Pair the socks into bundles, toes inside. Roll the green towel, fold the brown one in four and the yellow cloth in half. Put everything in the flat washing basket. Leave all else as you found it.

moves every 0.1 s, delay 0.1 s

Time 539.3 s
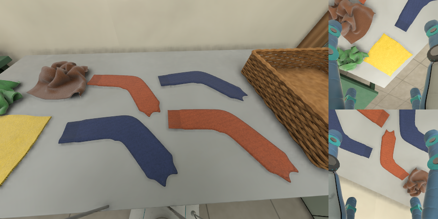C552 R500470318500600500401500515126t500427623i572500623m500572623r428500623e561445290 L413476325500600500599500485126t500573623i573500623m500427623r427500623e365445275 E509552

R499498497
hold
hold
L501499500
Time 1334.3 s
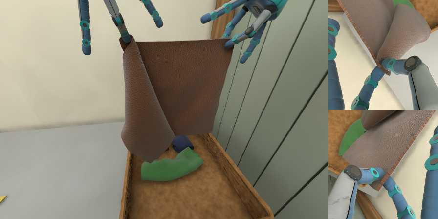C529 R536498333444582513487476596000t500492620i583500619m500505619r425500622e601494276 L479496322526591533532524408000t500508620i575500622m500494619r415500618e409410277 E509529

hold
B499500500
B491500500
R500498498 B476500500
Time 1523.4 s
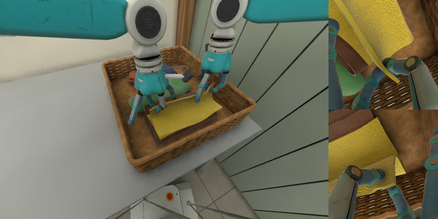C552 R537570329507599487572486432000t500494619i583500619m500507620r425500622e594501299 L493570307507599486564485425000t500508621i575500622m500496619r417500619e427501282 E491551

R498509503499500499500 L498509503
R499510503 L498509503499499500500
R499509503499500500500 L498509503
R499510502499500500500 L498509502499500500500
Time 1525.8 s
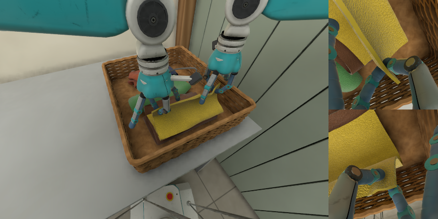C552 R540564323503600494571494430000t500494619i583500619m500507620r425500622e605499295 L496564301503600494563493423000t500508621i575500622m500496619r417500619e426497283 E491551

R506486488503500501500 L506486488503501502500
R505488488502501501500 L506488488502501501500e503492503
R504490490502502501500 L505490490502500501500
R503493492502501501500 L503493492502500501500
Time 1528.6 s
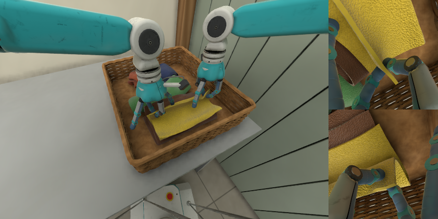C552 R537577330508598485572484433000t500494619i583500619m500507620r425500622e590504299 L492577308507599485565484426000t500508621i575500622m500496619r417500619e429504280 E491551

R498507503499500499500 L498507503499500500500
R498505503 L498506502499500500500
R499502502 L499503501
hold
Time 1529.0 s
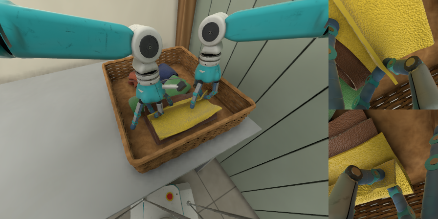C552 R536580332508598483572482433000t500494619i583500619m500507620r425500622e586505299 L491581310508598483565482426000t500508621i575500622m500496619r417500619e431505280 E491551

hold
hold
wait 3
R499502501 L499501501500499500500
R498504503500501500500 L498504503
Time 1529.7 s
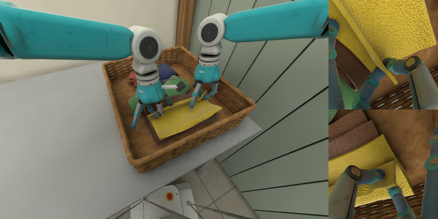C552 R535581332509598483572482433000t500494619i583500619m500507620r425500622e586505299 L491581310508598483565482426000t500508621i575500622m500496619r417500619e431505280 E491551

R497504504 L498504504
R497503503500501500500 L498503504500499500500
R498502502 L498502503
R499501502m500473478 L499501502t500482487m500522482
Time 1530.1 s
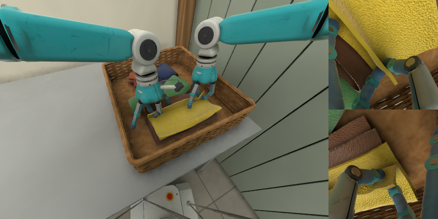C552 R534583334508598483571482432000t500494619i583500619m500507620r425500622e583506299 L490583312508598483567482428000t500508621i575500622m500496619r417500619e432506279 E491551

Rt500514490m500475480 Lt500483488m500520484
R499499500t500512492m500478483 L500499500t500486491m500517488r499500499
Rt500509495m500482488 L499499501t500490494m500512492
R499498500t500508496i503500498m500484490 Lt500491495m500510494r497500498
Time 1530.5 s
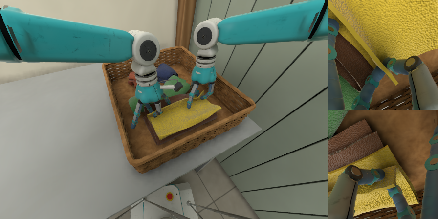C552 R534584334508598483571482432000t500494619i583500619m500507620r425500622e582506299 L490584313508598483567482428000t500508621i575500622m500496619r418500619e433506279 E491551

R499498500t500504498i504500498m500489493r495500498 L500498500t500494497i505500498m500505497r494500496
R498498500t500497501i509500493m500499499r486500492 L500498500t500501500i514500492m500496501r487500491
Rt500492503i507500495m500507502r484500490 Lt500506501i515500491m500490503r490500493
R499498500501501500500t500490503i510500492m500509502r486500491 L499498501t500507502i516500489m500489504
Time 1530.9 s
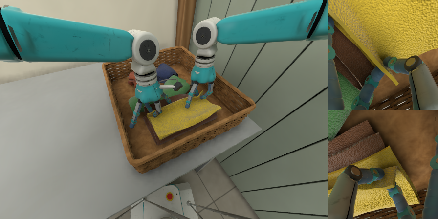C552 R533583335508598483571482432003t500492620i587500616m500508621r417500618e581506299 L490584313508598483567482428003t500510622i583500618m500493620r412500616e433506279 E491551

R499498501t500492503i507500494m500509503r490500492 L500497501t500506501i510500493m500490503
R499497501501500500500t500495501i507500494m500506501 L500497501501500501500t500504501i506500495r496500496
R499496501t500498500 L500497501t500502500r496500496
R500496501501500500500i506500494 L499496501
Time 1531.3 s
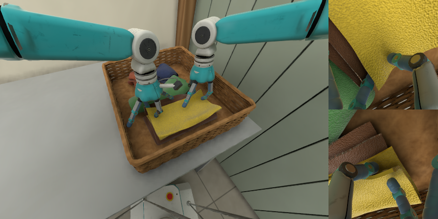C552 R532583335508598484570483431021t500482623i592500612m500517623r406500611e581506300 L490583314508598484567483427021t500517623i596500609m500483623r407500611e433505279 E491551

R500496502501500501500i508500493r498500498 L499496501501500500500
R500495503502500501500i508500492r498500498 L498495502502500501500
R499494503502499501500i506500494r498500498 L498494502502500501500
R499493503i506500494r496500496 L498493502502501501500
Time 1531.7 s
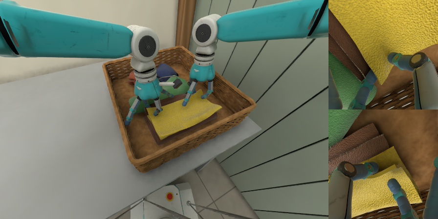C552 R532582336507599486571485431023t500482623i594500610m500518623r408500612e581505300 L489581315507599486567485427022t500518623i596500608m500482623r404500608e432504280 E491551

R498492503502500501500 L498493503
R498491502502500501500i506500493 L498492503501500501500t500501500
R499490502502499501500 L499491502502500501500
R500489501i506500493m500501500 L500489501502501500500m500499500
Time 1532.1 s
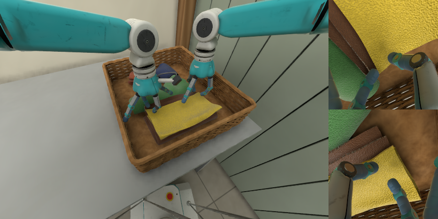C552 R531578338505599488572488432023t500482623i595500610m500518623r408500612e583504300 L488579317506599488566488426023t500518623i596500608m500482623r404500608e431503281 E491551

R500488500502499501500i506500493 L500488500503502501500e494491505
R500486499504499501500t500499500i506500493 L500486499503501502500
R501483499504499502500i506500493 L500482499503501502500
R501480500504499502500i503500496 L501479499504502501500t500501500m500499500
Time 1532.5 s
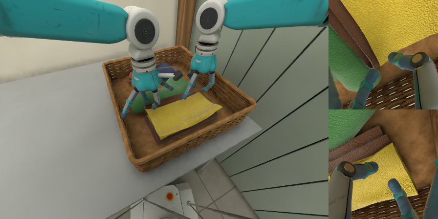C552 R531573338504600492573492432024t500482623i596500609m500519623r408500612e585502301 L488574317504600492565491425024t500518623i596500608m500481623r404500608e429500282 E491552

R500477500504499501500i503500496 L500478500504502501500
R499476499503499502500t500499500i503500496m500501500 L501477499503502502500
R500476499503499502500i501500499 L500476499504502502500
R500477499504499502500t500499500m500502500 L500476499504502502500t500501500m500499500
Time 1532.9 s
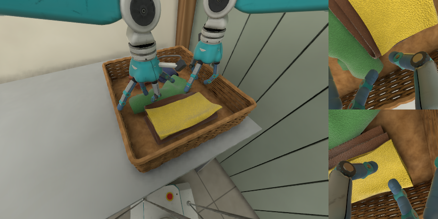C552 R531564338501600497574497433025t500481623i596500609m500519623r408500612e591499301 L488564317501600497563497422025t500519623i596500608m500481623r404500608e426495284 E491551

R501477498504499502500i501500499m500501500 L500477498504501502500
R502477498504499502500t500498500i502500498m500502500 L499477497504501502500t500502500m500498500
R503476498504499502500m500501500 L499477496504501502500
R504476498504499502500m500502500 L498476494504501502500e494485504
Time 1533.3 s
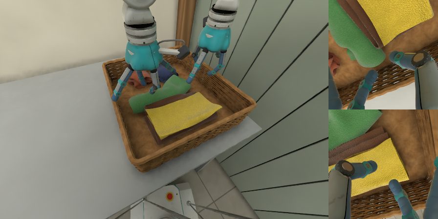C552 R532553338498600504575504434029t500479623i595500610m500521623r408500612e597494301 L487554316498600504561505421029t500521623i596500608m500479623r404500608e423489286 E491551

R505476497504499502500m500501500 L497476493504501502500t500501500m500499500e494484504
R506476497504499502500t500499500m500501500r498500498 L497476492504501502500t500501500m500499500
R507475497504499502500m500501500 L496475492504501502500t500501500m500499500
R507476497504499502500r496500496 L496476492503501502500
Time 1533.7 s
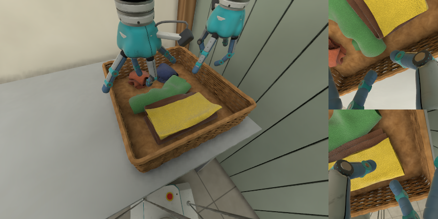C552 R534545337495599510576510436031t500478623i595500610m500522623r408500612e601490301 L486545314495599510560511421031t500522623i596500608m500478623r404500608e420484288 E491551

R505484497502499501500 L498484494502501502500
hold
L500499499500500500500
hold
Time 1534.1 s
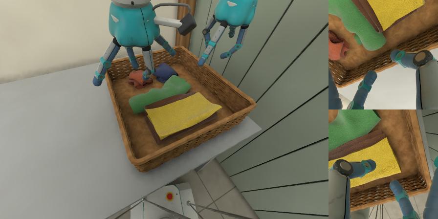C552 R536540337494599512577513437032t500478623i595500610m500523623r408500612e605487300 L485540312494599513559514420031t500522623i596500608m500478623r404500608e419480288 E491551

Rt500497500m500503500 Lt500503500m500496500
R499497499 L499497498
R499495498t500496500m500504500 L497495497t500503500
R499495498501501500500t500496500m500505500 L495494497t500504500m500496500
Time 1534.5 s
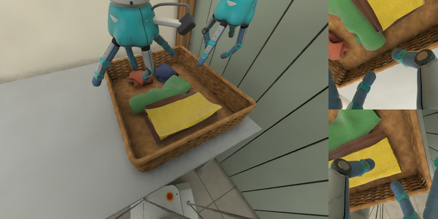C552 R535539337494599512577513437037t500475623i595500610m500525623r408500612e605487300 L484539312494599512559514420038t500525623i596500608m500474623r404500608e418480288 E491551

R500495497t500496500 L494495497t500504500
R500495497t500495500m500505500 L495495497t500506500m500494500
R500494498m500504500 L496495497t500503500m500496500
R500495498500501501500t500494500m500506500 L496495497501500500500t500506500m500494500
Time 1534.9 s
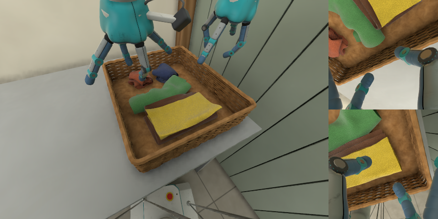C552 R535538336494599513576513436047t500470623i595500610m500530623r408500612e605487300 L482538311494599512559514420047t500530623i596500608m500470623r404500608e416479288 E491551

R500495497t500496500m500504500 L495495497t500503500m500496500
R500495497t500494500m500506500 L495494497t500507500m500493500
R499495497t500497500m500504500r498500498 L496494497t500503500m500497500
R499495497500501500500t500494500m500507500 L496495497t500507500m500493500
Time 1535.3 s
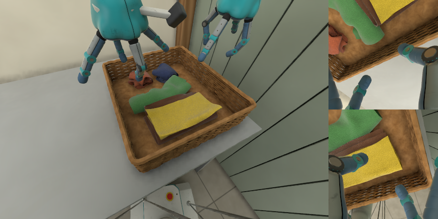C552 R535536335493599513575514436060t500463623i595500610m500536623r408500612e606486300 L480536310494599513559514420060t500537623i596500608m500464623r404500608e413478287 E491551

R499495498t500497500m500504500 L495495497t500503500m500496500
R500494498t500493500m500507500r498500498 L495495497500500501500t500507500m500493500
R500494497t500496500m500504500 L495495497t500503500m500496500
R500495497501501501500t500493500m500507500 L495495497t500507500m500493500
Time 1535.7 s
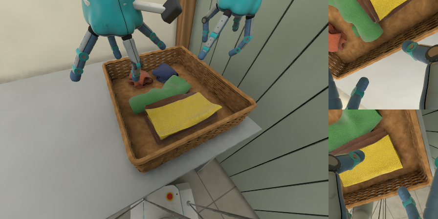C552 R535534335493599513575514435071t500458623i595500609m500542623r410500613e606485300 L478535309493599513559515420070t500542623i596500608m500458623r404500608e412477287 E491551

R499495498t500497500m500504500r496500497 L495495497501500500500t500503500m500496500
R499495498t500493500m500507500 L495495497t500507500m500493500
R499494497t500496500m500504500 L495495497t500504500m500496500
R500495497t500493500m500507500r497500497 L496495497t500507500m500493500
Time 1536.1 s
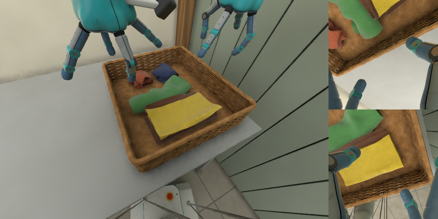C552 R534533334493599514574515435085t500451623i595500609m500549623r407500611e606484300 L476533308493599514559516421084t500549623i596500608m500451624r404500608e409476286 E491551

R500495498500501500500t500497500m500504500r497500497 L496495496t500504500m500496500
R500495498t500494500m500507500r497500497 L496495497t500507500m500493500
R499494497t500497500m500504500 L495495497t500503500m500496500
R500495497501501500500t500493500m500507500 L495495497t500506500m500493500
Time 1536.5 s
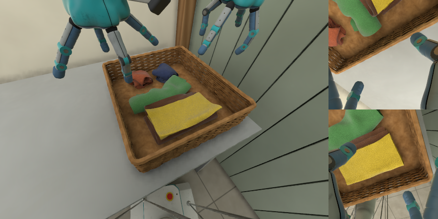C552 R534531333493599514574515434095t500446623i595500609m500554624r407500611e606484300 L474531307493599514559516421096t500555623i596500608m500446624r404500608e407476286 E491551

R500495497t500497500m500503499 L495495497t500502500m500497500
R500495497t500493500m500507499 L496495497501500501500t500507500m500493500
R499495498t500498500m500503500 L496495497t500503500m500497500
R499495498500501501500t500493500m500508500 L495495497t500507499m500492499
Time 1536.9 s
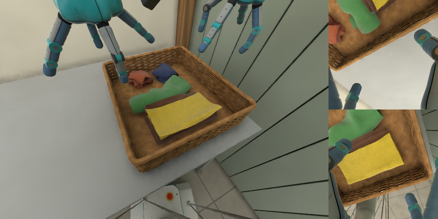C552 R534529333493599515573515433109t500439623i596500609m500561623r407500611e606483301 L472530306492599515558517421109t500561624i596500608m500439624r404500608e405474285 E491551

R500495497t500499500m500502500 L495494497t500503499m500497499
R500495497t500493500m500507500 L495494497t500507500m500492500
R500495497t500498500m500502500 L496495496t500502500m500498500
R499494498t500494500m500508500 L496495496t500505501m500493500e496495499
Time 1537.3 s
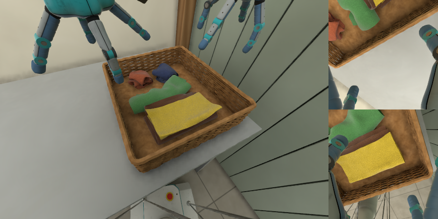C552 R534528332492599515572516433121t500433623i596500609m500568623r407500611e607482301 L470528305492599515558517421122t500568623i596500608m500432623r404500608e403473285 E491551

R499495498501501500500t500494500m500505500 L496495497t500505500e495494499
Rt500495500 L497497498
hold
hold
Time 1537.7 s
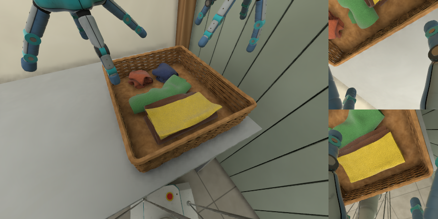C552 R534527331492598516572516432126t500427623i596500609m500573623r406500611e607482301 L468527305492599515558517421126t500573623i596500608m500427623r404500608e401471284 E491551

R500498499
B499500500
B491500500
L500498499 B477500500
R501497495 L501497495501500500500 B463500500
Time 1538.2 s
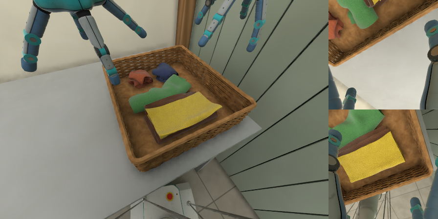C552 R534527331492599515572516432126t500427623i596500609m500573623r406500611e607482298 L468527304492599515558516421126t500573623i596500608m500427623r404500608e402471281 E491551

Ri501500499r497500497 L501496494 B453500501
B447500501
B446500501
B451500501
